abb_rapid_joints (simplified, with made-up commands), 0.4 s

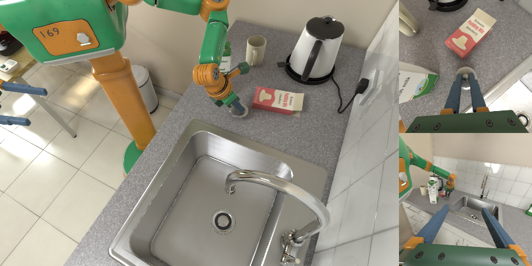R joints -13 41 25 132 -63 71 -52, 296 -93 1082, 28 94 -19, 96 -28 4, 80. L joints 32 75 -52 104 52 -95 -45, 271 428 871, -14 46 -88, 96 29 0, 17. Torso joints 829. Camera 731 247 1500, -53 5 -85, 21 97 -8
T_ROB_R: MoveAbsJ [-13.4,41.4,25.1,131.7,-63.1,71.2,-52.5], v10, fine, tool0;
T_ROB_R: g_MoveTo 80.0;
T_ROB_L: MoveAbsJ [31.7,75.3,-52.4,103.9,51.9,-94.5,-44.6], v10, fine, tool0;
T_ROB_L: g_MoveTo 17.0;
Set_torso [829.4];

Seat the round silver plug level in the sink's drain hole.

T_ROB_L: MoveAbsJ [37.2,70.9,-52.7,108.8,47.3,-98.5,-56.1], v150, fine, tool0;
T_ROB_L: g_MoveTo 0.4;
